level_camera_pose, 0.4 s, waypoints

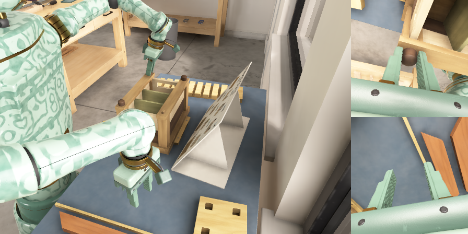R -83 527 386, -1 100 -1, -52 -1 -86, 44. L -109 495 990, -25 97 7, -25 0 -97, 23. Base. Camera 682, 0 60 80, 100 0 0
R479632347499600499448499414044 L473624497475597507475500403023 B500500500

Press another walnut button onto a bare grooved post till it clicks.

L473624497475597507475500403044
